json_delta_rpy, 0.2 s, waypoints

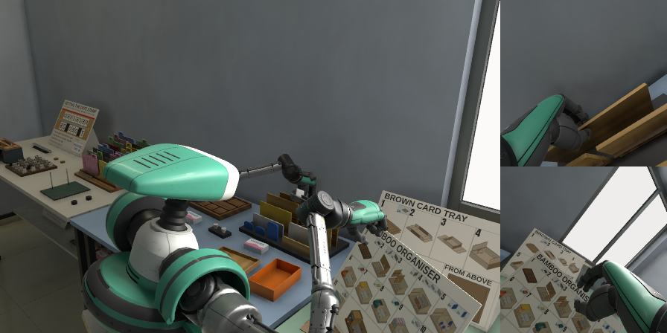R 498 -261 1097, 49 0 -87, 87 0 49, 20, tips 15 30 125, 24 64 126, 6 65 125, -10 40 66, -22 39 59. L 789 338 883, 7 2 -100, -96 -26 -7, 1, tips 15 -38 124, 23 -54 126, 6 -54 125, -10 -42 56, -22 -42 51. Base. Camera -243 -932 1605, 49 81 -33, 86 -51 1

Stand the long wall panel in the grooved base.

{"right": {"position": {"x": 0.1, "y": -0.2, "z": 1.1}, "rotation": {"roll": 0.1, "pitch": 0.1, "yaw": 0.0}, "grip": 0.20, "thumb": {"thumb_x": -0.1, "thumb_y": 0.1, "thumb_z": 0.0}, "index": {"index_x": 0.0, "index_y": -0.1, "index_z": 0.0}, "middle": {"middle_x": 0.0, "middle_y": -1.1, "middle_z": -0.2}, "ring": {"ring_x": -0.1, "ring_y": 0.0, "ring_z": 0.0}, "little": {"little_x": 0.4, "little_y": 0.5, "little_z": -0.3}}, "left": {"position": {"x": -0.7, "y": -0.2, "z": 31.5}, "rotation": {"roll": -0.3, "pitch": 0.3, "yaw": -0.2}, "grip": 0.00, "thumb": {"thumb_x": 1.4, "thumb_y": -13.8, "thumb_z": -5.3}, "index": {"index_x": -1.6, "index_y": 7.3, "index_z": -2.7}, "middle": {"middle_x": -0.3, "middle_y": 6.0, "middle_z": -2.8}, "ring": {"ring_x": 0.6, "ring_y": 0.5, "ring_z": 0.1}, "little": {"little_x": 0.6, "little_y": 0.8, "little_z": 0.6}}, "base": {"forward": 0.5, "left": -0.1, "turn_left": 0.0}}
